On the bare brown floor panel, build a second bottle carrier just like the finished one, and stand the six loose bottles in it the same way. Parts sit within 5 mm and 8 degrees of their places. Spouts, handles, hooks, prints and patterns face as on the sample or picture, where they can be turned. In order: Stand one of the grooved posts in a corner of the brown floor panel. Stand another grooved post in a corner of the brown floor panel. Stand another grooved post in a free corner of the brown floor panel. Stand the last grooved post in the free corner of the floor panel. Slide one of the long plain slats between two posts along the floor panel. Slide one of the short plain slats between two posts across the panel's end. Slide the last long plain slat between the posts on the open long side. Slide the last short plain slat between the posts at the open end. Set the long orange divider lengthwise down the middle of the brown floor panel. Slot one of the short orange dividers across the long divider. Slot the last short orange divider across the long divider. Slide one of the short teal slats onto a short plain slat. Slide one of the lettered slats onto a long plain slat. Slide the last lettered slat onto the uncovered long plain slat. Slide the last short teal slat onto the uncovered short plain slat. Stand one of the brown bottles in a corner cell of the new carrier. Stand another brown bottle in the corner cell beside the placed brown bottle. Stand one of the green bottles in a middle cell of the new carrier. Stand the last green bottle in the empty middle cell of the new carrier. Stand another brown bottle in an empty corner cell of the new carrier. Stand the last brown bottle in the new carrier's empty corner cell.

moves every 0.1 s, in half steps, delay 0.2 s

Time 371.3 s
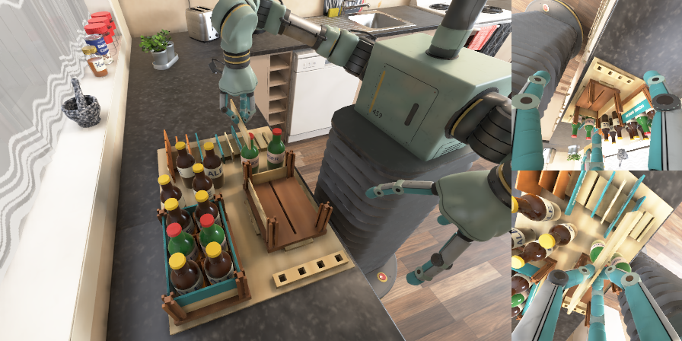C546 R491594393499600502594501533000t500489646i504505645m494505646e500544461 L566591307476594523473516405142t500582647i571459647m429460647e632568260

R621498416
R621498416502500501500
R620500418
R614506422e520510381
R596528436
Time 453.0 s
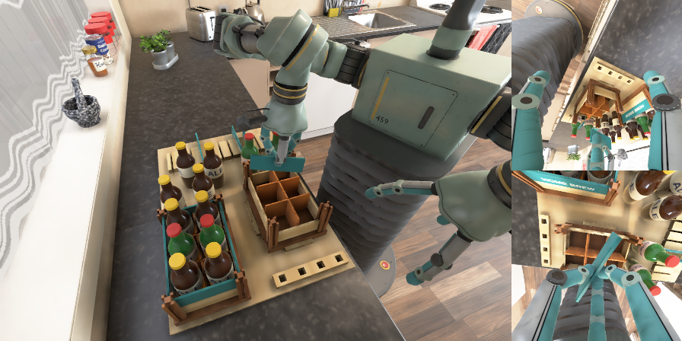C546 R512593353493600500504500600000t500488646i505504645m495504645e488548413 L566591307476594523474517405142t500582647i571459647m429460647e638564268

R549546433499462502500
R534562457499476502500
R517564479497486501500
R507546494
R502526501
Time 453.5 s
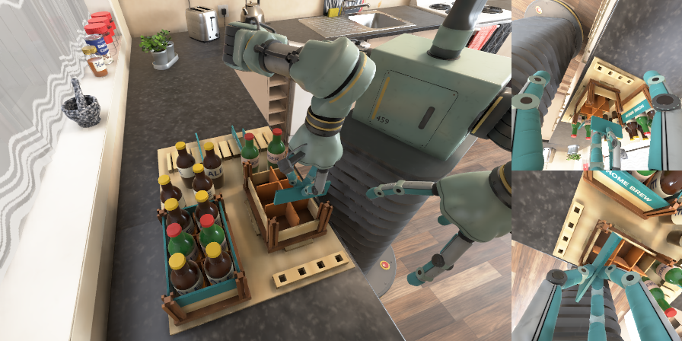C546 R525599334492600498471500596000t500488646i505504645m495504645e495549396 L566591307476594523474517405142t500582647i571459647m429460647e638564268

hold
hold
hold
hold
hold
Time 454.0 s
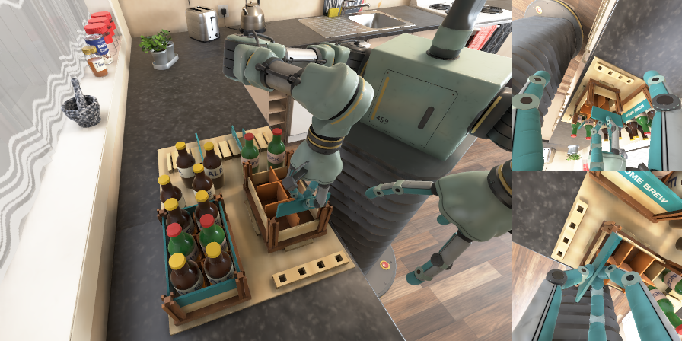C546 R526605333491600497468500595000t500488646i505504645m495504645e495553395 L566591307476594523474517405142t500582647i571459647m429460647e639564268

hold
R500498506
R499498508
hold
hold
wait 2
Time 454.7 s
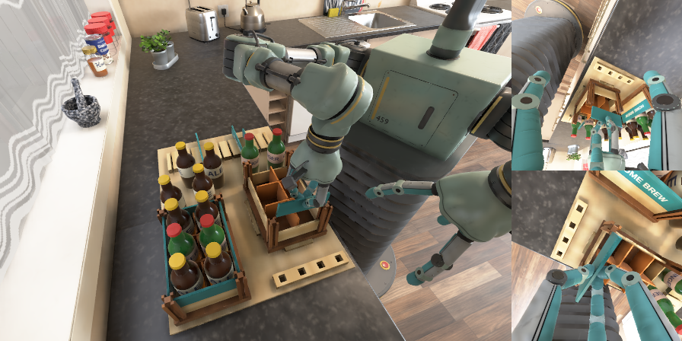C546 R526605334491600497469500595000t500488646i505504645m495504645e494554395 L566591307476594523474517405142t500582647i571459647m429460647e639564268

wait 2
R500508506
R502518507
R503524508
R504520506
R502518505
R499518504499500497500
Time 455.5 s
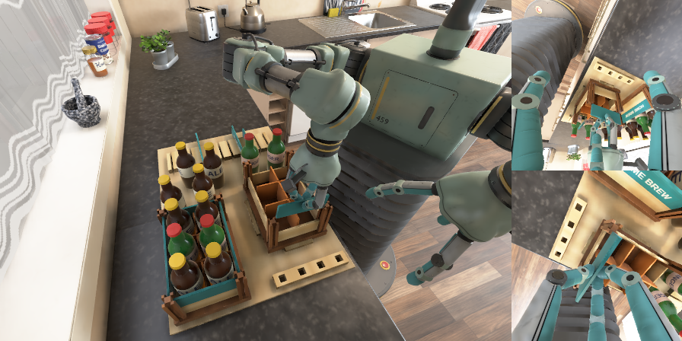C546 R526607334491600497469500595000t500488646i505504645m495504645e494555395 L566591307476594523474517405142t500582647i571459647m429460647e639564268

R497522501501500492500
R494526498502500488500e492540499
R494534498505500487500
R496544499504500489500
R498548499
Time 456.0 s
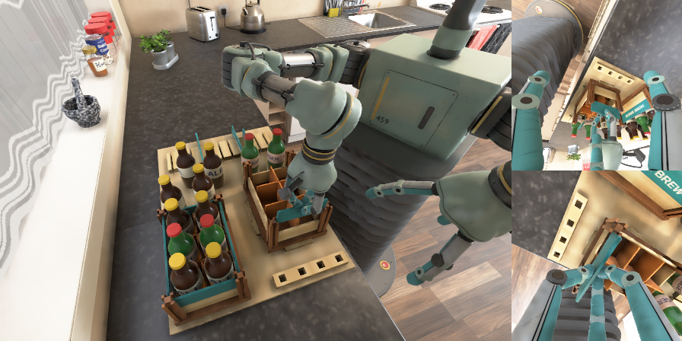C546 R526613334496600498469501595000t500488646i505504645m496504645e493559395 L566591307476594523474517405142t500582647i571459647m429460647e639564268

R499548502
R501538503
R501526503
R501514503
hold
